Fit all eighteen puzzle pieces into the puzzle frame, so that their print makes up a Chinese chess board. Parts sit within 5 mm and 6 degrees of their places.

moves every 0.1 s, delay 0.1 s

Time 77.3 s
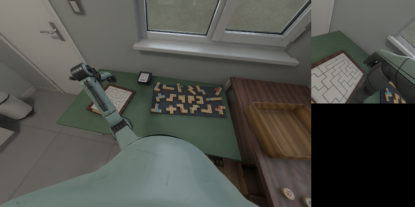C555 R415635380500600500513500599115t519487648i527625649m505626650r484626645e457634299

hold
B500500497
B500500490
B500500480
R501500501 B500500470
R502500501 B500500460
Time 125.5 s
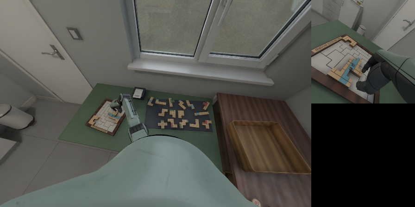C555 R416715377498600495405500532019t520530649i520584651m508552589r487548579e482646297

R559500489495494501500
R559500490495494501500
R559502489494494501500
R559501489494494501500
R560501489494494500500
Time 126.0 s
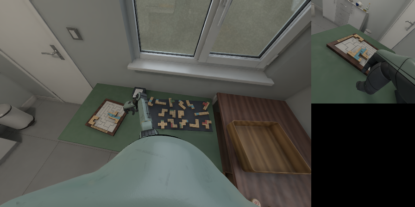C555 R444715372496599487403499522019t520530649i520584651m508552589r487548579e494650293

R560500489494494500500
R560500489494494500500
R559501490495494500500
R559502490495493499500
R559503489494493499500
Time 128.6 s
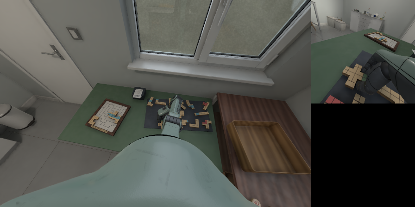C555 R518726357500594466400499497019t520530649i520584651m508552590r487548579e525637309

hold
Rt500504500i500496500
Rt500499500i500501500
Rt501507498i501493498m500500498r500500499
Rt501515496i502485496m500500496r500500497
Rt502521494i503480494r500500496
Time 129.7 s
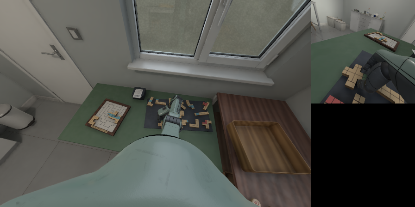C555 R518726357500594466400499497010t520535648i521576650m508553582r487548573e525637309

R500499500r500501497
R500495500m500500497r500501497
R500489500
R499482500m500501497r500501498
R497478499
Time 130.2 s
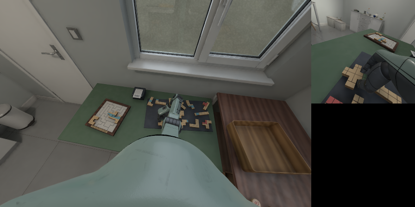C555 R518723357500594466400499497010t520535648i521576650m508553577r487549569e524639307

R491480499500503500500
R483486499499507500500r500502499
R470493499499512500500
R458498499499516500500
R448500498500520500500
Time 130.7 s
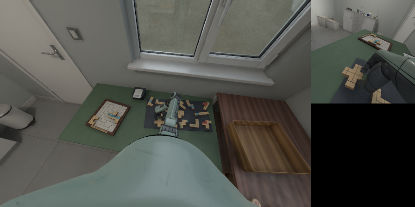C555 R508715357496594466401500510011t520535648i521576650m508554576r486552568e519647298

R442501498500522501500
R440501498500523501500
R440500498500524501500
R440500498500524501500
R440501498501524501500
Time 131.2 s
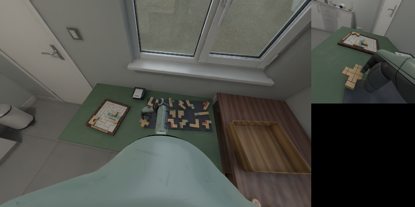C555 R473715356482594470416501554011t520535648i521576650m508554576r486552567e506659275

R440501498501524501500
R440500498501523501500
R442500498501523501500
R444501498501522501500
R448500498501520501500
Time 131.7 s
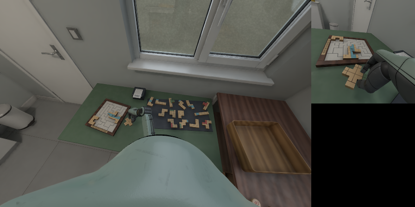C555 R443715356472594480443501582011t519535648i521576650m508554576r486552567e500662262

R452500498501519501500
R454500498501518501500
R456500498501517501500
R456500499501517501500
R456500499501516501500
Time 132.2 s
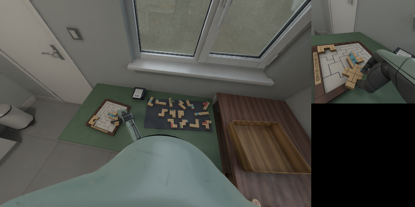C555 R417715355466594491474500596011t519535648i521576650m508554576r486552567e495662259

R456501498500516500500
R457501498500517500500
R456501498500517500500
R454502498500518501500
R453502498500518501500t504520494
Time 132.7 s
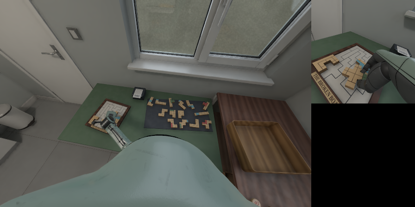C555 R390716354465594503509500600011t519535648i521576650m508554576r486552567e477658266

R456503498500516500500
R460503499500515500500
R469503499500512500500
R478502499500509500500
R488502499500505500500
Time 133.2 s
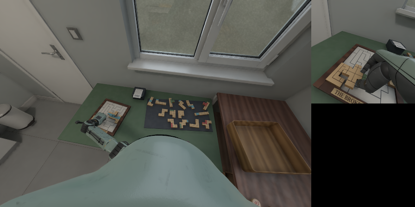C555 R372718354467594511532500595011t521535648i521576650m508554576r486552567e458648272

R496502499
R499501499
R500500500
hold
hold
hold
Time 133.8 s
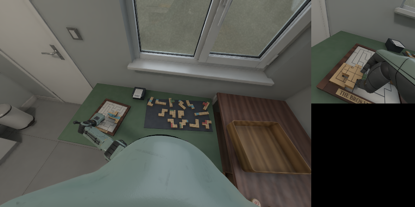C555 R369719354467594513535500594011t521535648i521576650m508554576r486552567e453645274

R501503500501500501500
R501506499502499501500
R501507499
R500505500
R500504501
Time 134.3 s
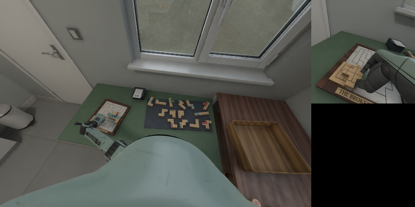C555 R370721354467593514534498594011t521535648i521576650m508554576r486552567e453645274

R500505501
R500505500
R500506500
R499505500
R500504500
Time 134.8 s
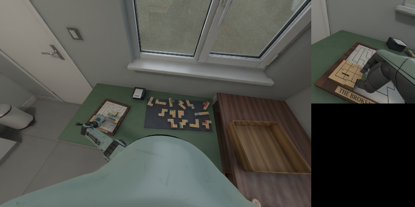C555 R369724354467593514534498594011t521535648i521576650m508554576r486552567e452644274

hold
R500500500
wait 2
Rt501510497i501490497
Rt501500500i500499500
Rt500499500i500501500
hold
Rt500500499i500501500
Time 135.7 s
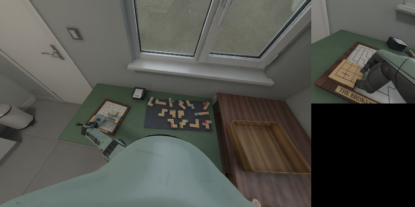C555 R369725354466593514534498594014t521533648i521579650m508554576r486552567e451643275

Rt500499500i500501500
Rt500497500i500503500
hold
Rm500499503r500499503
Ri499501500m500498508r500497507
Rt499499500i499501500m500498509r500497508
Rm500499508r500498508
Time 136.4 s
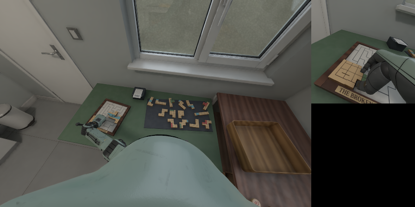C555 R369725354466593514534498594018t520530648i521581650m508552579r487550571e451643275

Rm500500503
Rm500500503r500500503
R500497500m500500503r500500502
R500493500
R501487500m500501502
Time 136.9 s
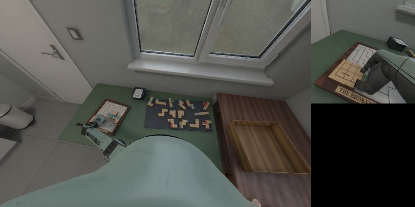C555 R369725354466593514534498594018t520530648i520582650m508551587r487548579e451644275

R501482500
R504481500
R509485502500501499500
R520491505500502499500
R532496508499502498500
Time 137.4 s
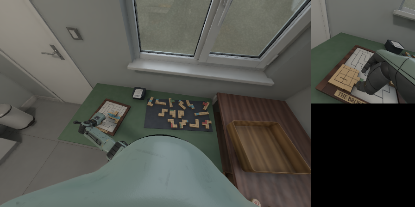C555 R372716355467593514535498594018t520530648i520582650m508552589r487548580e458648272

R543499510499503498500
R551500512499504498500
R556501513499505497500
R557500514499505497500
R556500514499505497500
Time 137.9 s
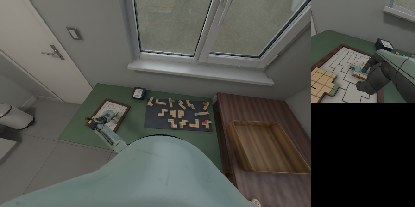C555 R396715360472595514540498591018t520530648i520582650m508552589r487548580e471655269

R556501514498505497500
R556501513498505497500
R557500513499505497500
R557500514499505497500
R556500514499504497500
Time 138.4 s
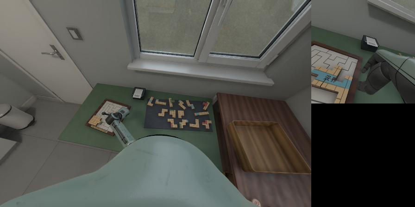C555 R427715368477596513548499588018t520530648i520582650m508552589r487548580e485660265

R556500514499504497500
R556500514498505497500
R557500513498505497500
R556500513499505497500
R556500513499505497500
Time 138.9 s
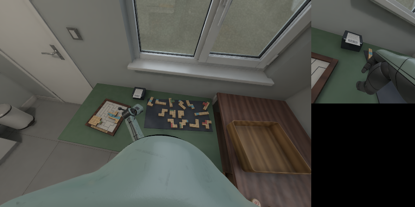C555 R459715375483598512555500583018t520530648i520582650m508552589r487548580e494661264

R557500514498505497500
R557500514498505496500
R556500514499505496500
R556500514499505497500
R556499514498505497500
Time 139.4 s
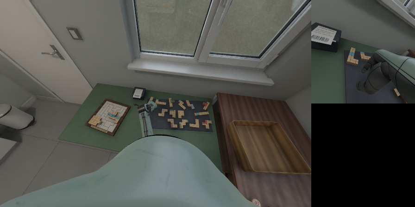C555 R494715383489599510563500578018t520530648i520582650m508552589r487548580e500661268

R557499514498505497500
R556500514498505497500
R556500514498505497500
R556500514498505497500
R557500514498505497500
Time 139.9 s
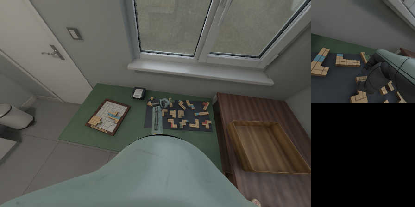C555 R522715390493600506569500572018t520530648i520582650m508552589r487548580e505659276

R556501514498504497500
R556502514498504498500
R556504514498505498500
R553505514499505497500
R546507512499504497500
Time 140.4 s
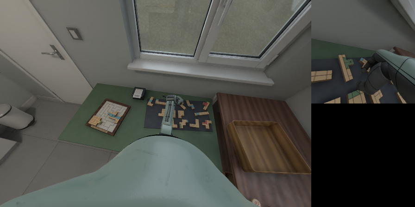C555 R554717398497600502575501566018t520530648i520582650m508552589r487548580e515652290

R536507509499503498500
R524506506
R512504504500501499500
R504503502500501499500
hold
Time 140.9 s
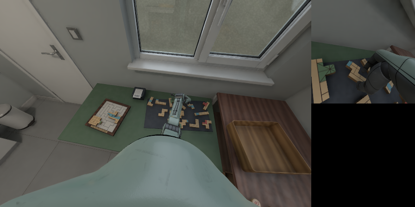C555 R572720402499600500578501562018t520530648i520582650m508552589r487548580e523644300

hold
hold
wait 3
R499501500
hold
hold
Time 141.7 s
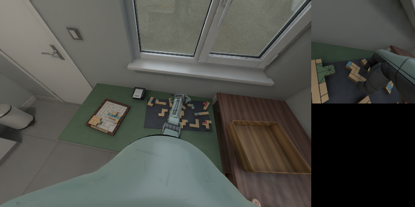C555 R572721402500600500579500562018t520530648i520582650m508552589r487548580e524644300

hold
R500502500
R500506500
R500510500
R500511500
R500508500
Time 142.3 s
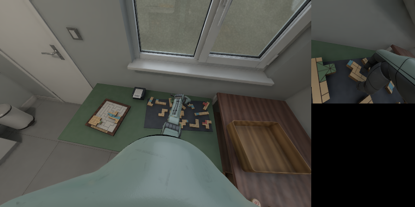C555 R572724402500600500579500562018t520530648i520582650m508552589r487548580e524644301

R500505501
R500503500
hold
hold
hold
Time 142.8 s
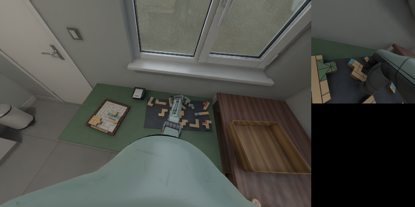C555 R572726402500600500579500562018t520530648i520582650m508552589r487548580e524643302

Rt500503500i500497500
Rt500504500i500495500
hold
Rt500503500i501495500
Rt500503500i500498500
Rt500502499i500497499
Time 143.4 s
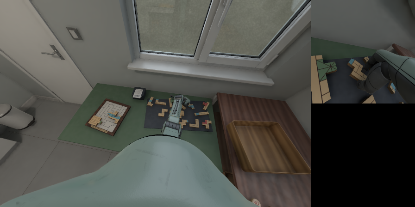C555 R572726402500600500579500562013t520533648i521578650m508552589r487548580e524643302

Rt501510498i502489497m500501498r500500497
Rt501518495i503481494m500500496r500500496
Rt502520494i504479493
Rt502521494m500500496r500500497
Rm500500496r500500497
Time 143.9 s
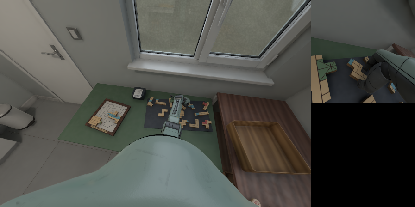C555 R572726402500600500579500562010t520535648i522576650m508552586r487548576e524643302

Rm500500496r500500497
Rm500500496r500501497
R500497500m500500496r500501497
R500492500
R500485500m500501497r500501497
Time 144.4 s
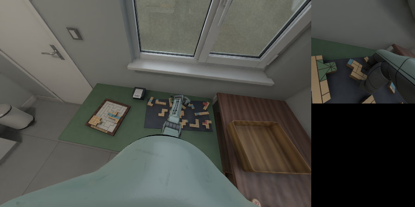C555 R572725402500600500579500562010t519535648i522576650m508552579r487549571e524643302

R499479500
R495478499500498500500
R488483498500495500500t503520494m500501499r500501498
R478490497500491500500
R465495496500486500500
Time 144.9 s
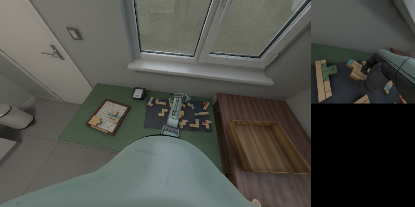C555 R566715401500600501574500568011t520535648i522576650m508554576r486551567e521648296

R454499495500482500500
R447500493500480500500
R444500493500478500500
R443501493500477501500
R442501493500477501500
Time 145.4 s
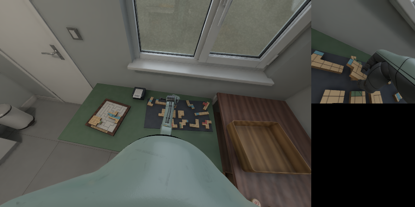C555 R541715398501600501546499589011t520535648i522576650m508554576r486551567e514654286

R442500492500477501500t504521494i502480493r500501500
R443500492499477501500
R443500493499477501500
R442500494500477501500
R442501493500477501500
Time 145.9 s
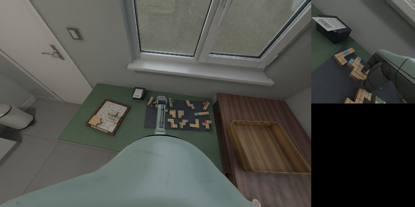C555 R509715394501600500504500600011t521535648i521576650m508554576r486552567e507658278

R442501492500477501500
R442500493500477502500
R443500494500477502500
R443500494500477501500
R442500493499477501500
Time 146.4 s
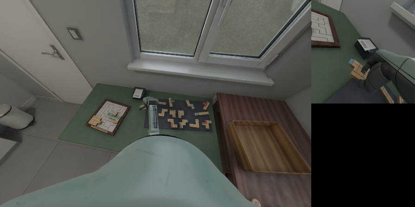C555 R474715390500600501457500591011t521535648i521576650m508554576r486552567e500658278

R441500493499478501500
R442499493500478501500
R442501493500477501500
R442502493500477502500
R443503493499477502500
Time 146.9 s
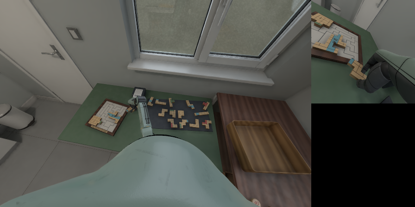C555 R445716386500600500426500567011t521535648i521576650m508554576r486552567e494655285

R446503494499479501500
R452503495500481501500
R463504496500485501500
R475504497500491501500
R486503499500495501500
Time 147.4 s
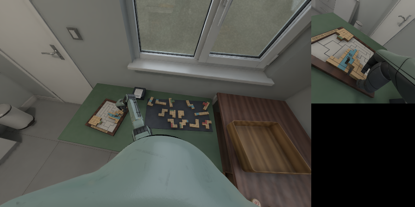C555 R420718383500600500408500538011t521535648i521576650m508554576r486552567e483647296

R495502500
hold
hold
hold
hold
R500501500499498499500
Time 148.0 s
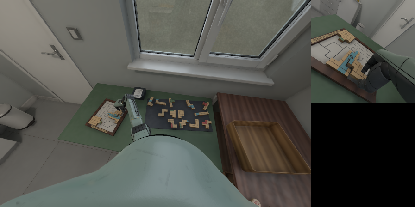C555 R418719382499600500407499536011t521535648i521576650m508554576r486552567e481645299

R500503500499497499500
R499503500
R500504500500499499500
R500503500
R500504500t501521494
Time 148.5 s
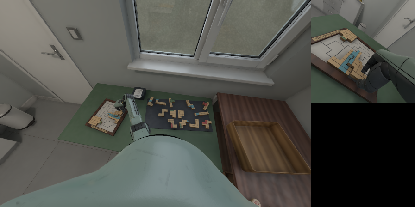C555 R418721382501600499405501533011t521535648i521576650m508554576r486552567e480643301

R500505500
R500505500
R500505499500499500500
R500504499
R500503500
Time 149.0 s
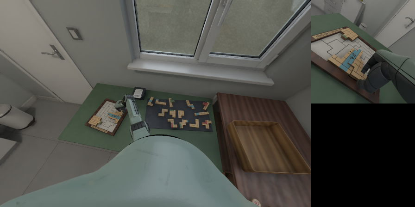C555 R418723382501600499405501532011t520535648i521576650m508554576r486552567e480642302

R500503500
hold
hold
hold
Rt502516496i502485496
Rt501505499i501495499
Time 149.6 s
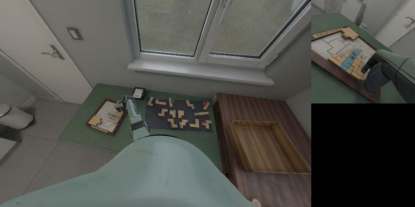C555 R418724382501600499405501532011t520535648i521576650m508554576r486552567e479642302

Rt500499500i500501500
hold
Rt500499500
Rt500499500i500500499
Rt500497500i500502500
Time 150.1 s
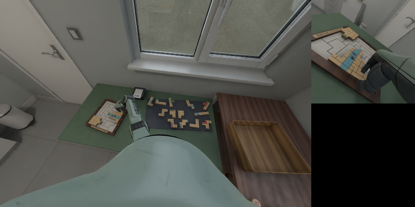C555 R418724382501600499405501532014t520533649i521578650m508554576r486552567e479642302

Rt500497500i499504500
Ri499503500
Rm500499505r500498505
Ri500501500m500498509r500498506
Rm500498509r500499506
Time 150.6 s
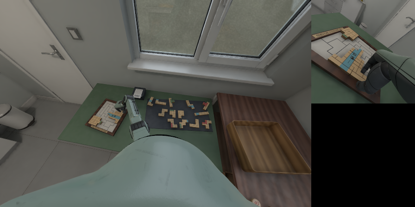C555 R418724382501600499405501532018t520530649i520582650m508553581r487550571e479642302

Rm500498505r500499507
Rm500499504r500499506
R500499500m499500503r500498505
R500495500
R500491500m500501502
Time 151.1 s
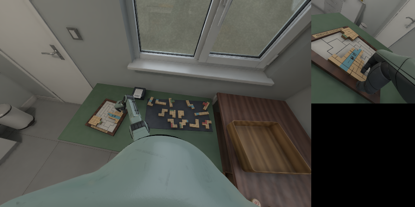C555 R418724382501600499405501532018t520530649i520583650m508551588r487548579e479642302

R501485499m500501502
R501481499500501500500
R504483500500504500500
R508488500500507500500
R515495499499513500500
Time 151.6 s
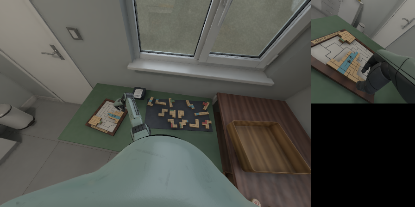C555 R419715382501600499407501536018t520530649i520583650m508552590r487548579e481645299

R522498499499519500500
R529500498500524500500
R533500498501528500500
R534500498501529500500
R534501498500529500500
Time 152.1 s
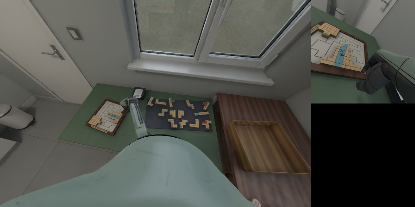C555 R435714381499600499434500575018t520530649i520583650m508552590r487548579e489655282

R534501498500530499500
R534501498500530499500
R534500498500530499500
R535500498500530499500
R535500499500530499500
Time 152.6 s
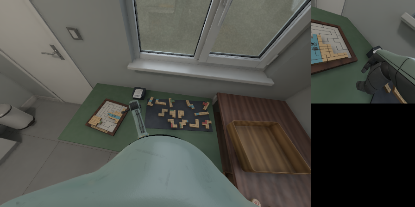C555 R452714380498600499480501598018t520530649i520583650m508552590r487548579e493659272

R534501499500529499500
R534501498500529498500
R534500498500530498500
R534500498500530499500
R534501499500530499500
